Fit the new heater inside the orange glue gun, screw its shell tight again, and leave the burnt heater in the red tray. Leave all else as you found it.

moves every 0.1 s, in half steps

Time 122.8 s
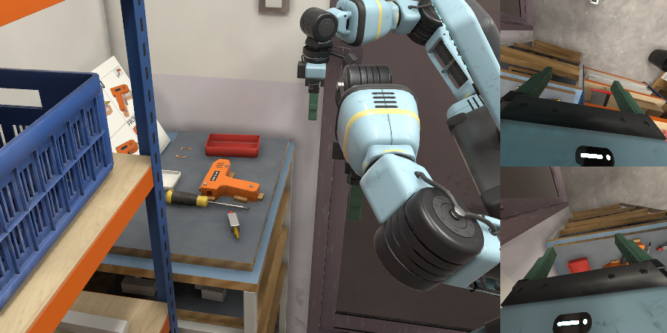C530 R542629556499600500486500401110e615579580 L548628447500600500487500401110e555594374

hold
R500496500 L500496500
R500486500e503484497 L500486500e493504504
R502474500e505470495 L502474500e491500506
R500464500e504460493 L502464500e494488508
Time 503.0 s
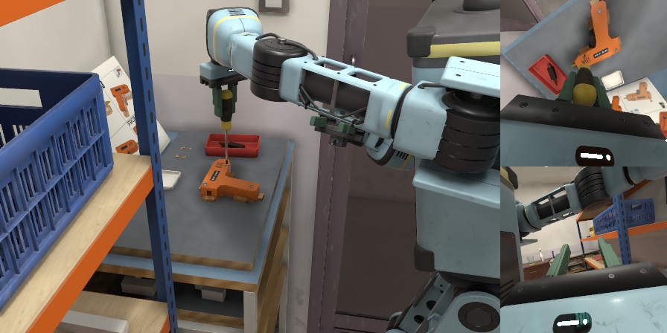C530 R541611493454458422414498551052e637662543 L485627541498600500422499437029e514574470

hold
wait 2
L500498500500494500500
L498490500500482500500
L498488499500446500500
L498494499500408500500
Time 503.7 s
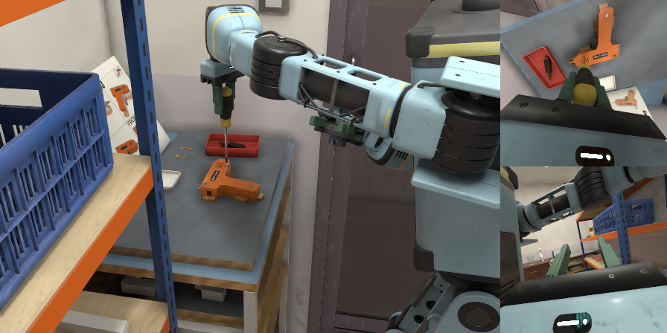C530 R540611493454458422414498551052e637663543 L484625541499600499444499417029e514573470

L497500497500390500500
L497502495500386502500
L497502495500386502500
L499500494502386500500
L501500496500386500500
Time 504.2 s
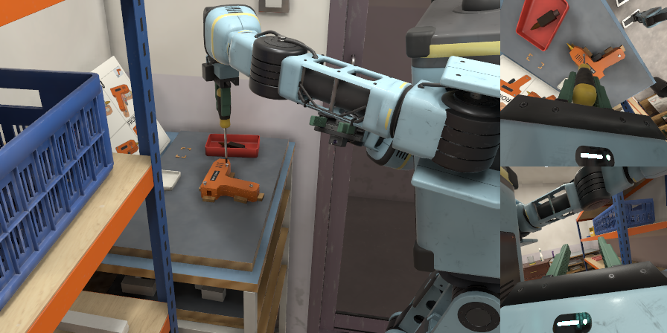C530 R540611493454458422414498551052e637663543 L484625540500600499537499407029e514573470

L503500495500388500500
L503500495500388502500e494490491
L503500495500386502500
L503500495500386500500
L503502497500386500500
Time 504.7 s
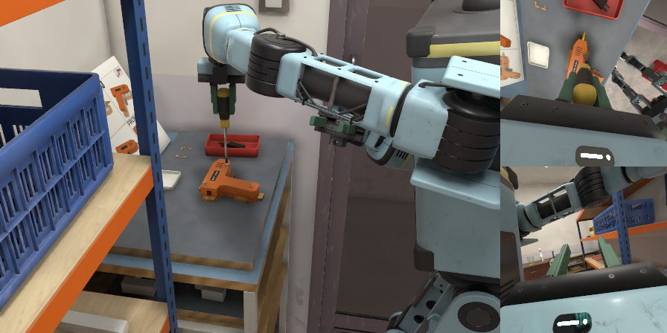C530 R540611493454458422414498551052e637663543 L484625539501600499599499488029e513571468

L506502499500388500500
L506500501500386500500
L504500501500386502500
L505500503500386502500
L505500503500386500500
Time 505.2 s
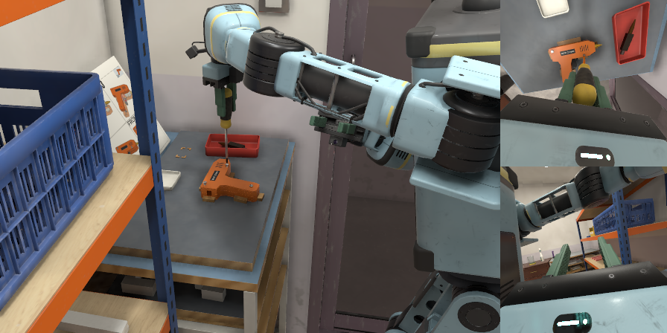C530 R540611493454458422414498551052e637663543 L486625539501600501548499587029e512570467

L503500503500386500500
L503500503500386500500
L501500506500386500500
L499500506500386500500
L501502504500394502500
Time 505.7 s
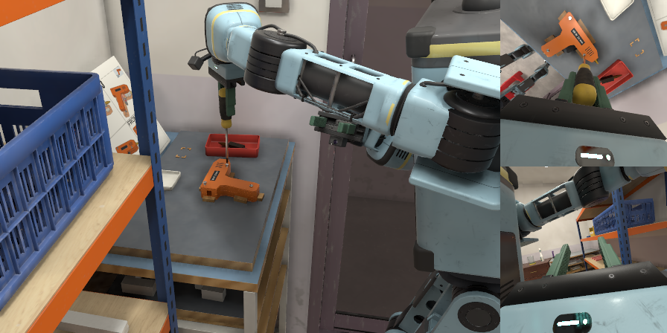C530 R540611493454458422414498551052e637663543 L486625540501600502455499589029e513570467

L500508502500434502500
L500514500500486500500
L500512498500544498500
L501504496500590498500
L501504496500612498500
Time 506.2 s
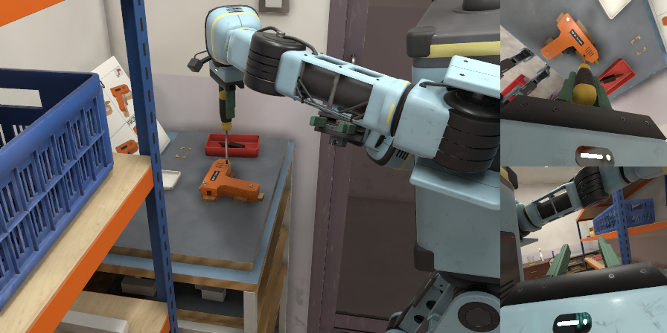C530 R540611493454458422414499551052e637662543 L486627540500600501470499595029e512570467

L501504494500618498500
L499504494500616498500
L497504495500618498500
L497504497500618498500
L497504497500616498500
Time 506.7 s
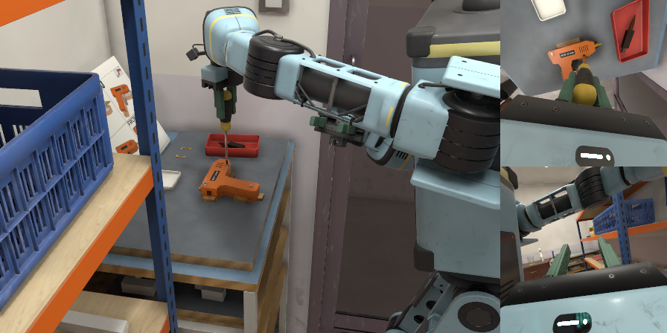C530 R540611493454458422414499551052e637663543 L485627539501600500571499571029e512572467

L496504499500614500500
L496504499500612500500
L496504501500612498500
L494504501498612499500
L497504503500612500500
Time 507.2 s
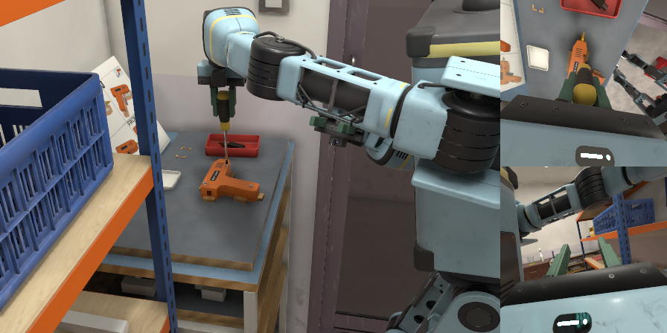C530 R540611493454458422414499551052e637663543 L484627539501600499596499474029e513573468

L497504503500610500500
L497504503500612498500
L497504505500616498500
L499504504500616500500
L501504506500618500500
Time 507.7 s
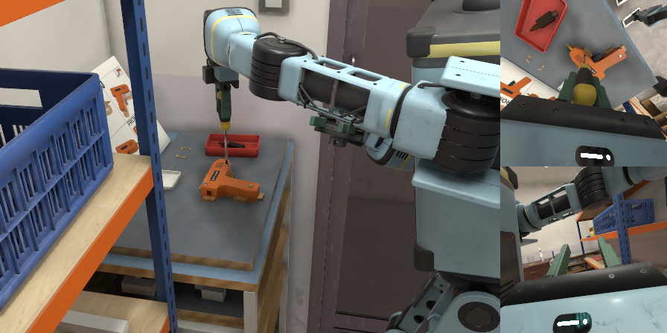C530 R540611493454458422414499551052e637663543 L484627540500600499535499406029e514574470

L501504506500618500500
L501504506500616500500
L503504503500616498500
L505504503500616500500
L505504503500584500500
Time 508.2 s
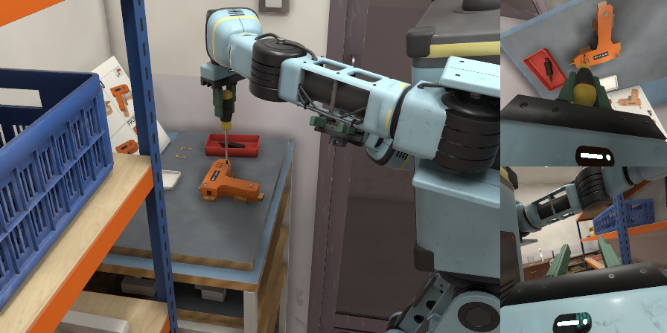C530 R540611493454458422414498551052e637663543 L485627541498600500427499431029e514574470

L500504502500536500500
hold
hold
L500496500500496500500
L500490500500482500500
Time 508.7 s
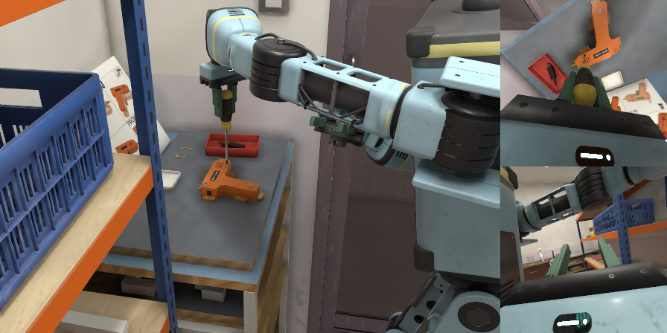C530 R540611493454458422414499551052e637663543 L485627541499600500423499436029e514574470

L498490499500444500500
L497496497500408500500
L497500497500392500500
L497500497500386502500
L497500495500386502500
